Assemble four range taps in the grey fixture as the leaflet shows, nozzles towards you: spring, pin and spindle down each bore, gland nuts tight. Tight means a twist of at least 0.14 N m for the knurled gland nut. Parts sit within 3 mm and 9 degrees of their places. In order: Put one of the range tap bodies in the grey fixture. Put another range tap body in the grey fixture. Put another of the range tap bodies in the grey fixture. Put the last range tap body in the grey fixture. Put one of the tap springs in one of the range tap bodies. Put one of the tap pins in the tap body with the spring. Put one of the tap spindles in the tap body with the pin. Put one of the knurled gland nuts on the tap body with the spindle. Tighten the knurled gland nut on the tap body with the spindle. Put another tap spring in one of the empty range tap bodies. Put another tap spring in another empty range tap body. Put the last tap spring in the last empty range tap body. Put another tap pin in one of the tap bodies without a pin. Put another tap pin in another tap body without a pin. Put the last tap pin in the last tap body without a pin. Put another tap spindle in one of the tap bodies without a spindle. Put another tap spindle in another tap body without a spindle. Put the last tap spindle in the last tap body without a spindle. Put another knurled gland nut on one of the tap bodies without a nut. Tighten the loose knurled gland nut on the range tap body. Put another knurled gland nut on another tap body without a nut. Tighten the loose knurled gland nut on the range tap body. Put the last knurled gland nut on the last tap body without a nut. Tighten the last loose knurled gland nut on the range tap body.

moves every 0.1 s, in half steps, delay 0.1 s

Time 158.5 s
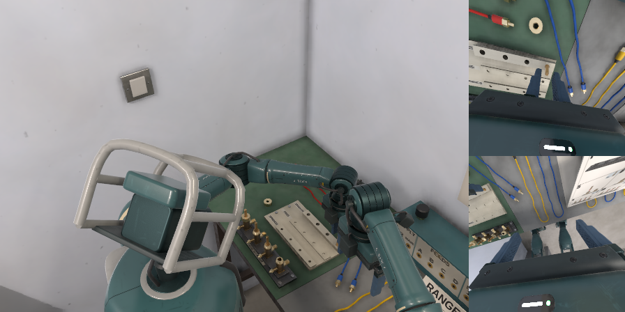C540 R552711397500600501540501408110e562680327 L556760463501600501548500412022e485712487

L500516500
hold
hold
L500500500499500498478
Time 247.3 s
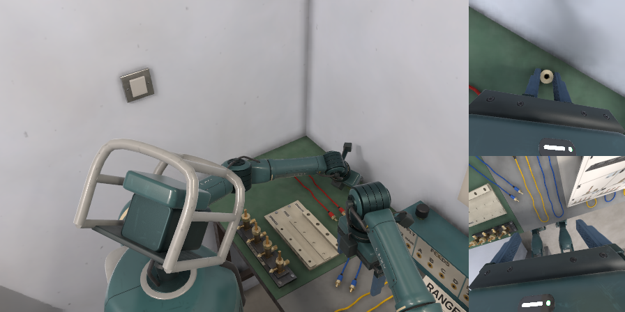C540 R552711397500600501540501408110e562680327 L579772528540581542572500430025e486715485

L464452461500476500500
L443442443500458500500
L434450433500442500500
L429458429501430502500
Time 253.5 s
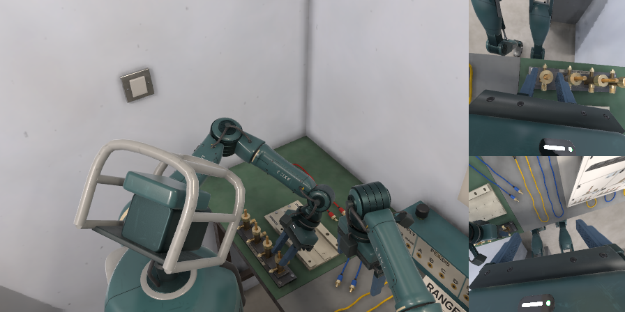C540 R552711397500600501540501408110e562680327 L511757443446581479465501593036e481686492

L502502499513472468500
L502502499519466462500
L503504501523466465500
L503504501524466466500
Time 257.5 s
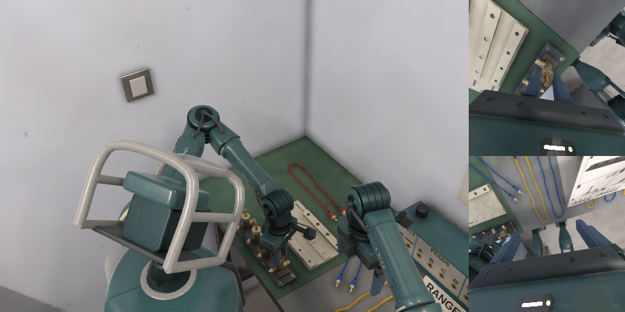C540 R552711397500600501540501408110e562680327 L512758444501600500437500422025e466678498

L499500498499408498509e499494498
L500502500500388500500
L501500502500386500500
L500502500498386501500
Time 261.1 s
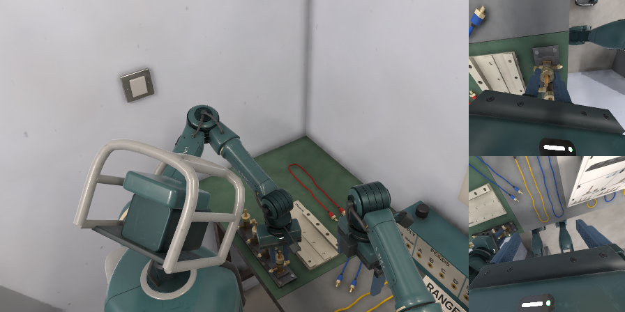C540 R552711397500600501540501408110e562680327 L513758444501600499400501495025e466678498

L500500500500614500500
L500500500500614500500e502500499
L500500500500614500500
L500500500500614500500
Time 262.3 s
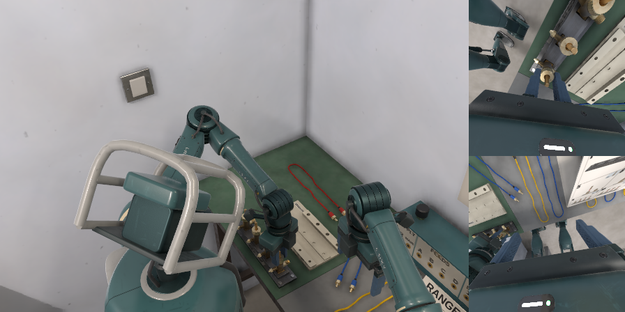C540 R552711397500600501540501408110e562680327 L512759444499600500574501567025e466679498

L501500502501612497500
L501500502499614498500e501498497
L503500501500614500500
L503500501502614499500
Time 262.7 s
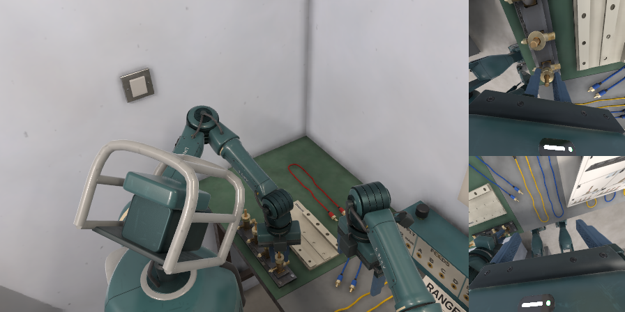C540 R552710397500600501540501408110e562680327 L512759444500600500600500491025e466678498

L500502500501614497500e498502501
L500502500499614498500
L502502499500614500500
L502502499500614500500e503498498
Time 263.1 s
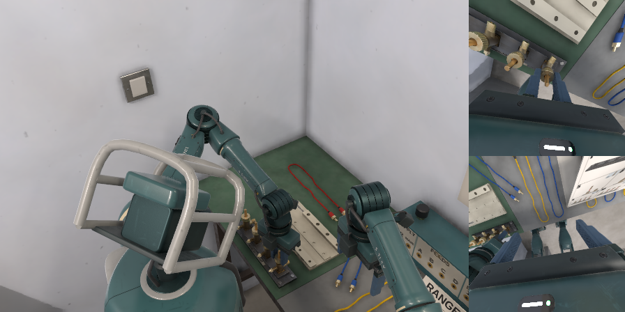C540 R552710397500600501540501408110e562680327 L512759444501600501561500421025e466678498

L500502500500614500500
L500502500499614498500
L500500500500612500500e500498500
L500500500500606500500
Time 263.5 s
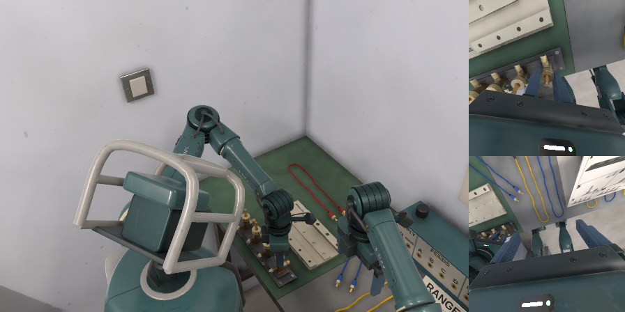C540 R552711397500600501540501408110e562680327 L512759444501600500484500401025e466679498

L502500499500568500500
hold
hold
hold
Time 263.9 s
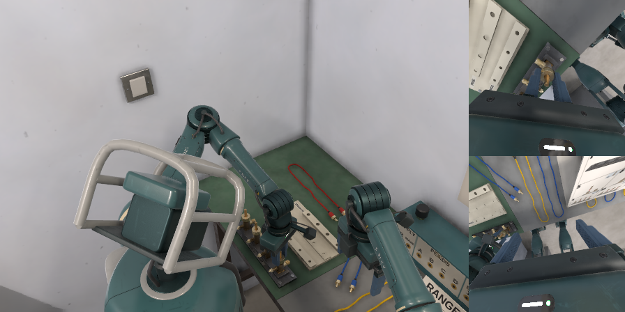C540 R552711397500600501540501408110e562680327 L512759444501600499438500421025e466678498

L500500500500456500515
L500500500500410500508e500498500
L500500500500388500500
L500500500500388500500
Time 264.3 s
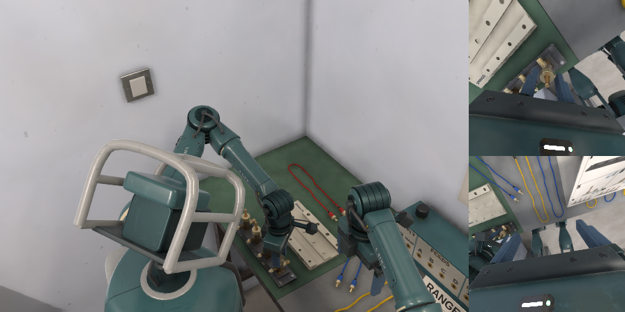C540 R552711397500600501540501408110e562680327 L512759444501600500465500406036e466678498

L500502500500388500500e500498500
L500500500500386500500
L500500500500386500500
L500500500500386500500e498498501
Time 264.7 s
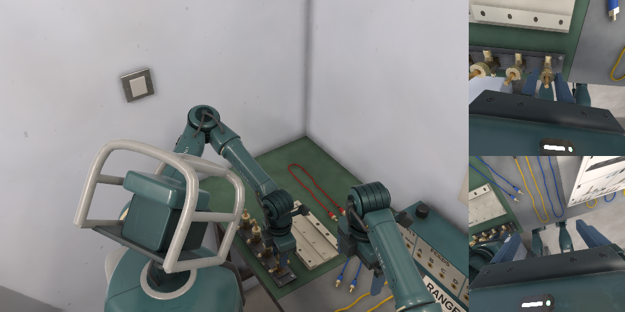C540 R552711397500600501540501408110e562680327 L512759444501600500545500411033e466678498

L500500500500388500500
L500500500500388500500
L500500500500386500500e498498501
L500500500500386500500
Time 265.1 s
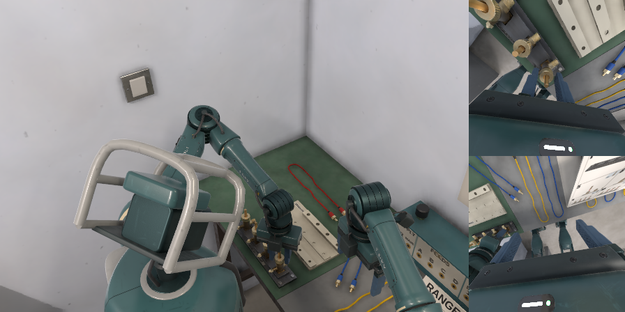C540 R552711397500600501540501408110e562680327 L512759444500600501596500472033e466679498

L500500500500386500500
L500500500500388500500e500498500
L500500500500388500500
L500500500500388500500
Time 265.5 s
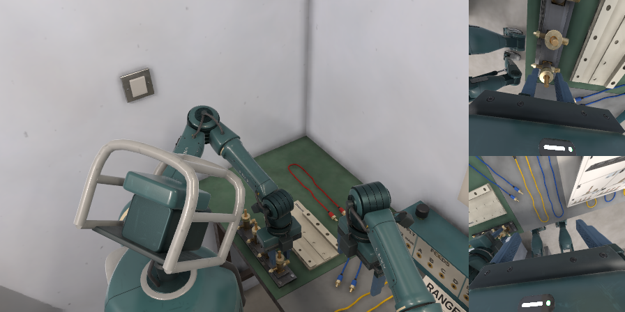C540 R552711397500600501540501408110e562680327 L512759444499600501586500551033e466678498

L500500500500386500500e500498500
L500500500500386500500
L500498500500388500500
L500500500500386500500e498500501
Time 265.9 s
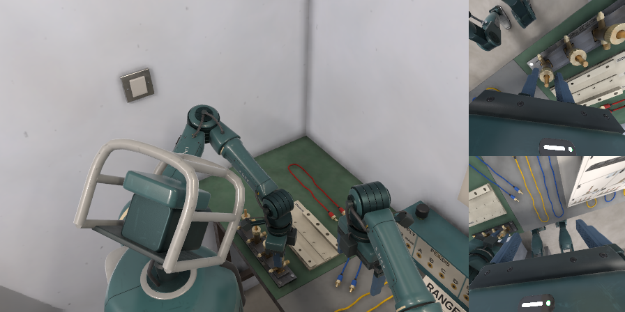C540 R552710397500600501540501408110e562680327 L512759444499600500521500598033e466678498

L500500500500386500500
L500500500500386500500
L500500500500388500500e500496500
L500500500500388500500
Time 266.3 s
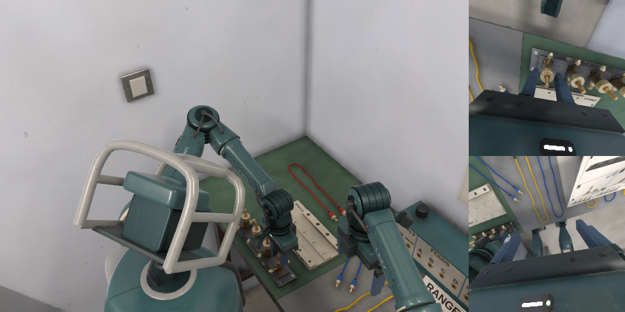C540 R552711397500600501540501408110e562680327 L513759444500600499443501582033e466679498

L500500500500388500500
L500500500500386500500e500500500
L500500500500386500500
L500500500500394500500
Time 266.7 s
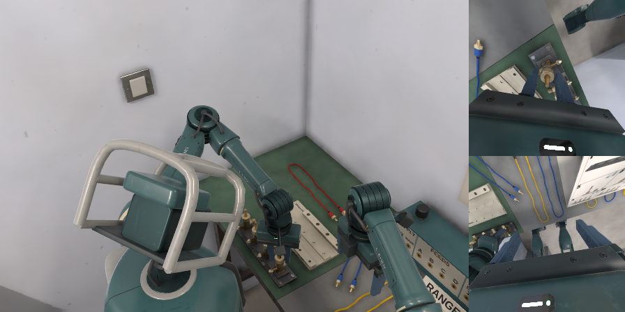C540 R552711397500600501540501408110e562680327 L513759444501600499401501515033e466678498

L500500500498432501500e498500501
hold
L500500500500496500500
L500500500
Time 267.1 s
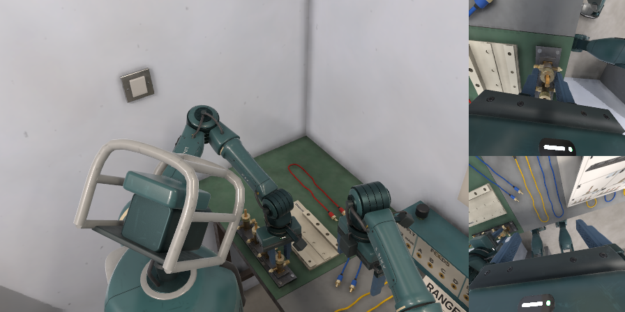C540 R552710397500600501540501408110e562680327 L513759444501600499407500464033e466678498

hold
L500500500500508500481
L500500500500546500500
L500500500500586500500e500498500
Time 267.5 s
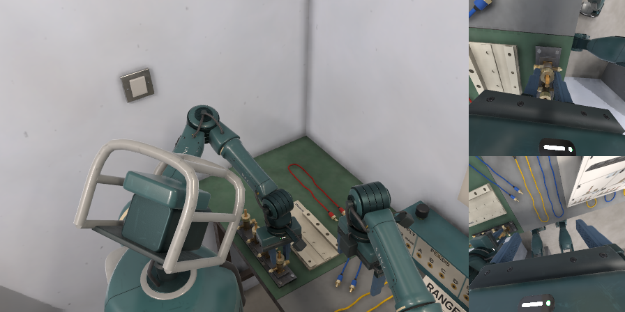C540 R552711397500600501540501408110e562680327 L513759444501600499405500470026e466678498

L500500500500608500500
L500500500500614500500
L500500500500614500500e500500500
L500500500502614499500
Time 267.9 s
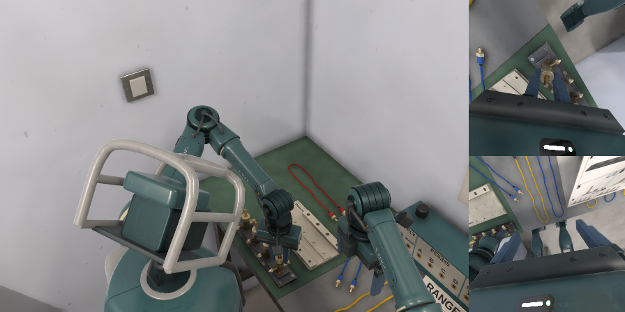C540 R552711397500600501540501408110e562680327 L513759444500600498411500545025e466679498

L500500500502614499500e502496499
L501500502502614499500
L501500502500612500500
L501500502500612500500e500498500
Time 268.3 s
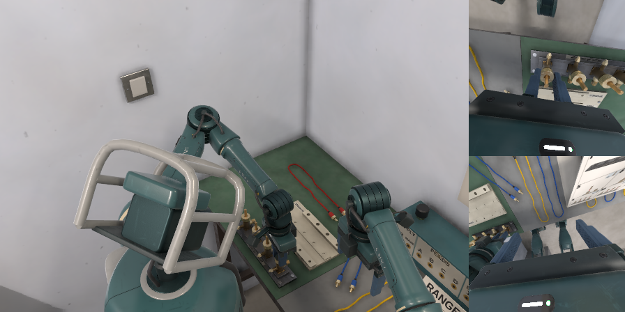C540 R552711397500600501540501408110e562680327 L512759444499600499472500596025e466678498

L501500502502614499500
L501500502501614497500
L501500502501614497500e499496498
L501500502502614499500
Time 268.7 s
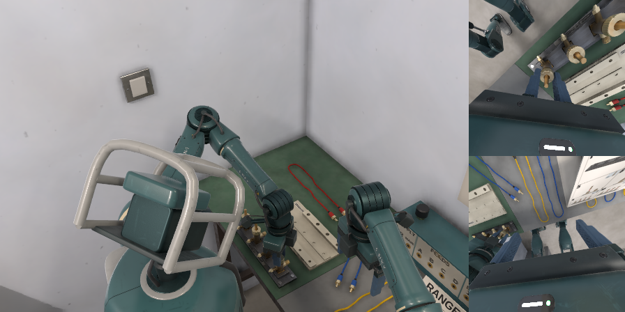C540 R552711397500600501540501408110e562680327 L512759444499600500551501586025e466679498

L503500501502614499500
L503500501502612499500
L503500501499612498500e498500501
L503500501499614498500
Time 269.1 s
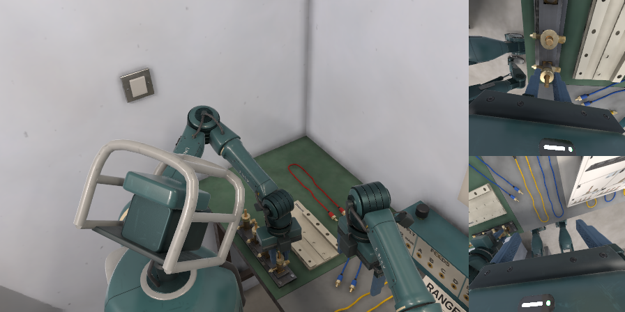C540 R552711397500600501540501408110e562680327 L512759444499600501598501522025e466679498

L503500501499614498500e498498501
L502500499501614497500
L502500499501614497500e498498501
L502500499499614498500
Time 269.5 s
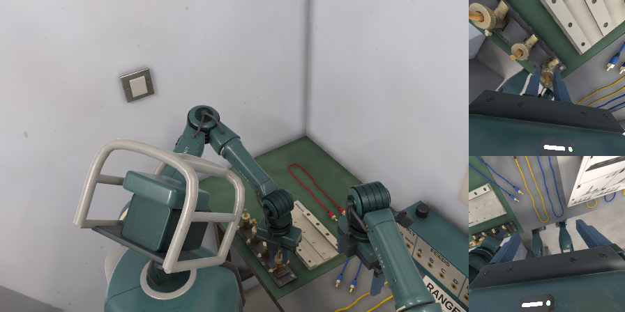C540 R552711397500600501540501408110e562680327 L512759444500600501582501443025e466678498

L502500499499612498500e499496498
L502500499499612498500
L502500499500614500500
L500500500500614500500e500500500
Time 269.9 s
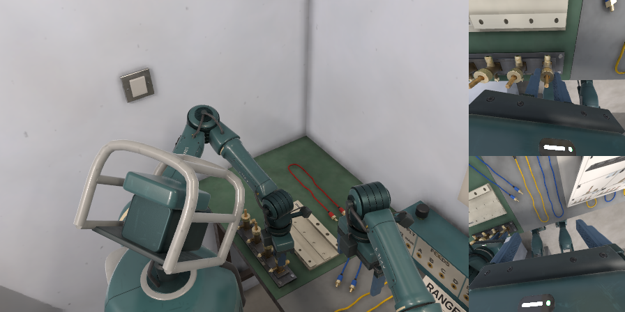C540 R552711397500600501540501408110e562680327 L512759445501600500515500401025e466678498

L500500500499614498500
L500500500499606498500
L500500500500568500500
L500500500500526500500
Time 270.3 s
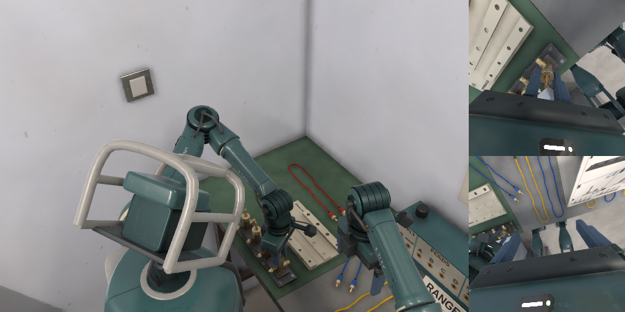C540 R552711397500600501540501408110e562680327 L512759445501600499442500419025e466679498

hold
hold
L500500500500454500515e502496499
L500500500500408500508
